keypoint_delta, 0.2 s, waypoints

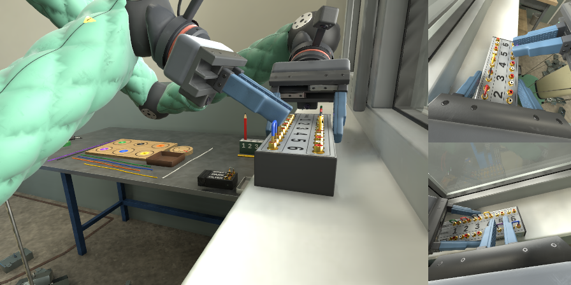R 69 45 282, 77 54 -33, -39 0 -92, 16. L 118 81 337, -30 64 -71, -92 0 39, 75. Camera 367, -1 27 96, 100 4 0

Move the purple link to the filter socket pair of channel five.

R500506500494501486507501516 L499504499509501497490501504
